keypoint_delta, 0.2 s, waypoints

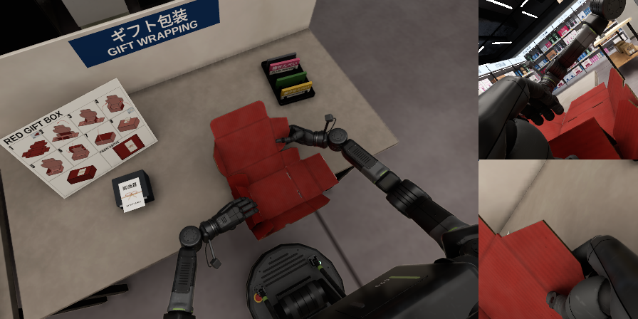R 159 940 482, -93 5 -37, -31 44 84, 0, tips 15 42 123, 22 56 124, 5 51 124, -12 48 120, -27 52 109. L 41 955 192, 57 74 35, -63 67 -39, 52, tips 15 -13 124, 21 -80 125, 4 -81 125, -12 -81 121, -28 -83 109. Base. Camera 1818, 1 92 39, 100 -1 0

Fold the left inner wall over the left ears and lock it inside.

R500500500t494523488i500492497m500485491r500499499l500500500 L498501496503498504504488507t500500500i500500500m500500500r500500500l500500500 B500500500
